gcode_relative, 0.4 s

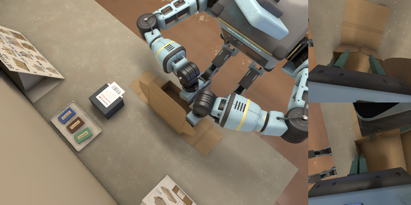R 455 17 52, -1 39 -92, 100 -1 -1, 3. L 530 70 77, 0 -1 -100, 100 -1 0, 59. Base. Camera 891 161 1039, -28 -27 -92, -70 71 1

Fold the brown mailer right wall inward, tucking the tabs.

T1 G91 G1 X-0.5 Y-10.8 Z26.6 A-0.4 B-0.1 C0.0 S47.9
T2 G91 G1 X0.0 Y0.0 Z-2.6
